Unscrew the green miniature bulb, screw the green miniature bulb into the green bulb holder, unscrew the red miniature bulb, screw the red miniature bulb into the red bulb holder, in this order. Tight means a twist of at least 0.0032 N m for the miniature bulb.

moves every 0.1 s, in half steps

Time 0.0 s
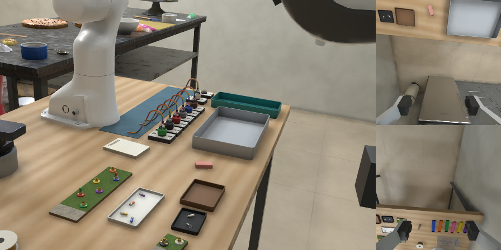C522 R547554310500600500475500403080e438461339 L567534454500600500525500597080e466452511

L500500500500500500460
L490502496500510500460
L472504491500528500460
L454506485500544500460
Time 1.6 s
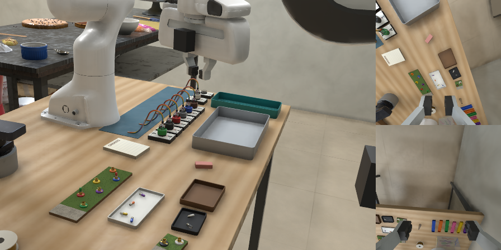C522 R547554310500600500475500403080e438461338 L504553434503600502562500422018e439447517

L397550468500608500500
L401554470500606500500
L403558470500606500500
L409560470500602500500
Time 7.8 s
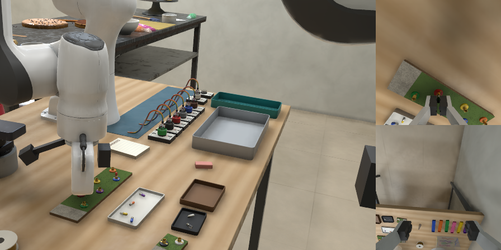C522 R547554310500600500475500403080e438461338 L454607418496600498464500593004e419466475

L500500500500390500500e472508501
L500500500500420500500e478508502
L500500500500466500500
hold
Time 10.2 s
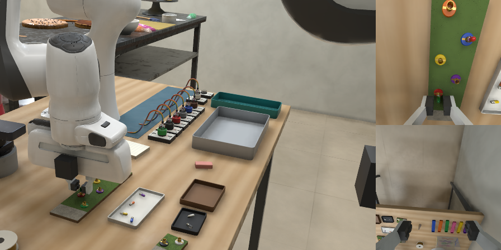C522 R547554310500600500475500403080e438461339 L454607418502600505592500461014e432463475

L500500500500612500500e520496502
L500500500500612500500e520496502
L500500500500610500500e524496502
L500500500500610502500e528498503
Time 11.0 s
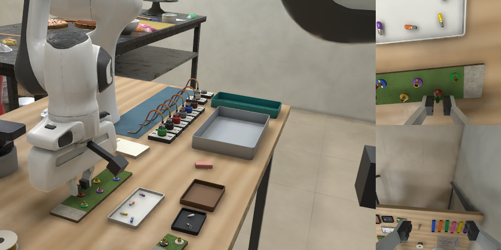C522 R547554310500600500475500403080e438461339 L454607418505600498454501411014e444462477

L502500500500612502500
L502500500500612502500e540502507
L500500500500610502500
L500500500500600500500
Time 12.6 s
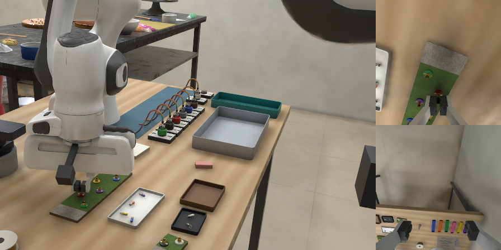C522 R547554310500600500475500403080e438461339 L454607418500600495400500495004e456462479

L500500500500406500500
L500500500500388500500
L500500500500386500504e454498493
L500500500500388500500e452498493
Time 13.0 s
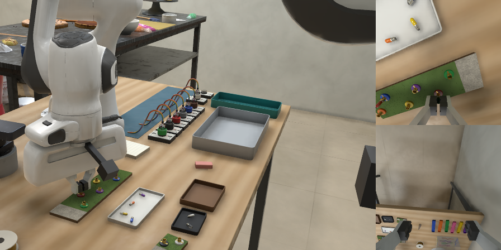C522 R547554310500600500475500403080e438461338 L454607418503600497438499421004e448462477

L500500500500390498500
L500500500500388498500
L500500498500388500500
L500500500500388500500
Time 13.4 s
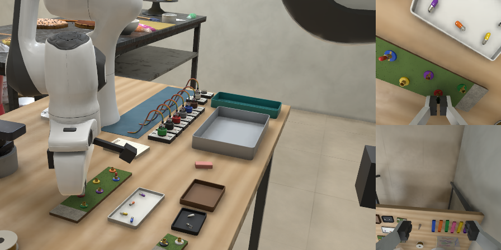C522 R547554310500600500475500403080e438461338 L454607418504600501521500402004e440462476

L500500500500388500500
L500500500502390500500e466504497
L500500500502390500500
L498500500500388498500
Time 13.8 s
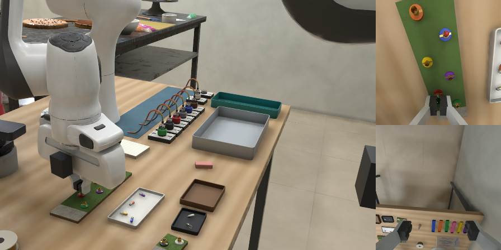C522 R547554310500600500475500403080e438461338 L454607418502600504583501444004e434462476

L500500500500388498500
L500500500500390500500
L500500500500388500500e474506497
L498500500500388500500e472506497
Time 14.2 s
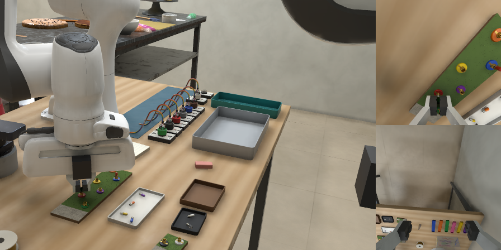C522 R547554310500600500475500403080e438461339 L454607418499600504596500529004e429463475

L498500498502390500500e476506498
L500500500502390500500e478506500
L500500500500388500500e478504500
L500500500500388500500e478504500
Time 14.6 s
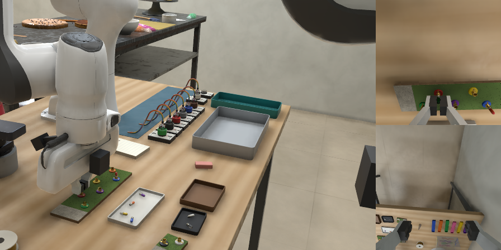C522 R547554310500600500475500403080e438461338 L454607418495600501528500596004e423465475

L500500500500388500500e478506500
L500500500500390500500e476506502
L500500500500390500500e474508501
L500500500500388500500e472508501
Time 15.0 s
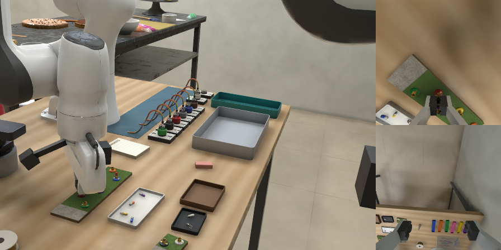C522 R547554310500600500475500403080e438461338 L454607418496600497444500583004e418466475

L500500500500400500500e474508501
L500500500500442500500
hold
hold
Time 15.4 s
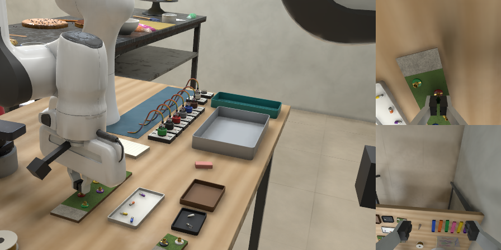C522 R547554310500600500475500403080e438461338 L454607418497600496418500557004e414467476

L500500500500500500510
hold
hold
hold
hold
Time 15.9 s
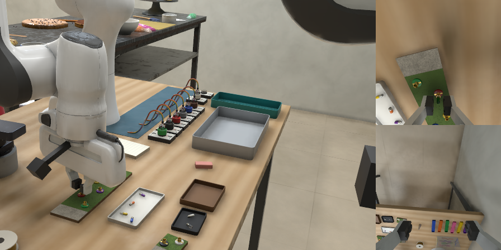C522 R547554310500600500475500403080e438461339 L454607418497600496418500557014e414467476

L500500500500532500500
L500500500500578500500
L500500500500606500500
L500500500500614500500e524494498
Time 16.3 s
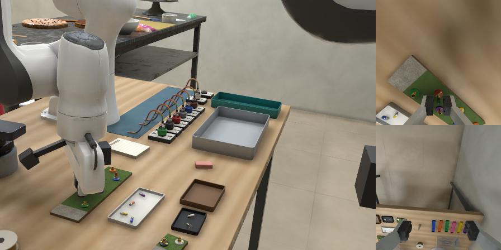C522 R547554310500600500475500403080e438461339 L454607418495600498466500594014e419466475

L502500500500612500500e520494498
L500500500500612500500e522494500
L500500500500612500500e522494500
L500500500500612500500e520494500
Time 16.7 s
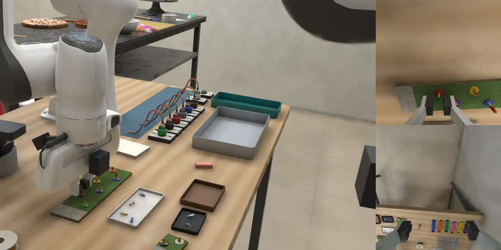C522 R547554310500600500475500403080e438461339 L454607418496600503552500586014e424465475

L502500500500612500500e522494500
L500500500500612500500e522494502
L500500500500610500500e520496502
L500500500500610500500e520496502
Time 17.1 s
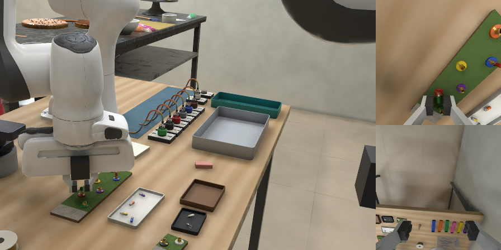C522 R547554310500600500475500403080e438461339 L454607418499600505599500515014e428463475

L500500500500612500500e520496502
L500500500500612500500e522496502
L500500500500610500500e524496502
L500500500500610502500e524496502
